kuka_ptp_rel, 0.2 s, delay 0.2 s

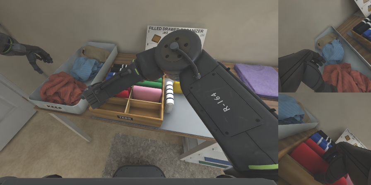R joints 106 -17 -122 88 58 -81 126, 501 142 109, 29 -5 -96, 94 -16 30, 35, tips 13 12 105, 17 60 106, 3 60 105, -10 60 102, -23 56 92. L joints 117 80 -103 101 83 -68 22, 519 422 261, 0 0 -100, -100 0 0, 63, tips 13 -1 104, 17 -77 105, 3 -77 105, -11 -77 102, -22 -76 91. Torso joints 677. Base. Head 0 50. Camera 130 3 547, 64 0 -77, 0 -100 0

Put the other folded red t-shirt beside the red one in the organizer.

R: PTP_REL {A1 2.42, A2 0.83, A3 1.38, A4 1.06, A5 1.74, A6 -0.18, A7 -1.07}
R: GRIP(45.3)
R: SET_thumb({thumb_x 0.0, thumb_y -4.2, thumb_z -0.1})
R: SET_index({index_x 0.0, index_y 6.9, index_z 0.1})
R: SET_middle({middle_x 0.0, middle_y 4.6, middle_z -0.1})
R: SET_ring({ring_x 0.0, ring_y 4.7, ring_z 0.0})
R: SET_little({little_x 0.1, little_y 5.6, little_z 0.0})
